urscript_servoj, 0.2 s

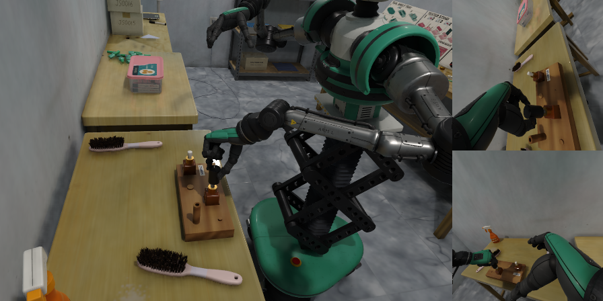R joints 53 50 -27 138 -114 67 -99, 426 -27 359, -1 78 -62, 100 6 6, 96, tips 15 -12 123, 21 106 124, 4 106 125, -13 107 122, -28 104 102. L joints 21 82 -22 121 74 -45 -26, 484 297 134, 28 21 -94, -58 81 0, 14, tips 15 -27 124, 15 -68 125, 7 -44 65, -10 -42 58, -22 -41 53. Torso joints 223. Camera 574 903 614, -15 -81 -56, -99 11 10
servoj([0.9167, 0.8760, -0.4702, 2.4010, -1.9976, 1.1623, -1.7267]) # right
rq_move(0) # right
set_thumb([0.015, -0.012, 0.123]) # right
set_index([0.021, 0.106, 0.124]) # right
set_middle([0.004, 0.106, 0.125]) # right
set_ring([-0.013, 0.107, 0.122]) # right
set_little([-0.028, 0.104, 0.102]) # right
servoj([0.3743, 1.4246, -0.3808, 2.1117, 1.2966, -0.7938, -0.4490]) # left
rq_move(218) # left
set_thumb([0.015, -0.027, 0.124]) # left
set_index([0.015, -0.068, 0.125]) # left
set_middle([0.007, -0.044, 0.065]) # left
set_ring([-0.010, -0.042, 0.058]) # left
set_little([-0.022, -0.041, 0.053]) # left
set_torso([0.223])

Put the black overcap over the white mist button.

servoj([0.3616, 1.4020, -0.3986, 2.0971, 1.2695, -0.7807, -0.4546]) # left
rq_move(255) # left
set_thumb([0.016, -0.036, 0.122]) # left
set_index([0.016, -0.059, 0.123]) # left
set_middle([0.007, -0.044, 0.064]) # left
set_ring([-0.010, -0.043, 0.057]) # left
set_little([-0.022, -0.042, 0.052]) # left
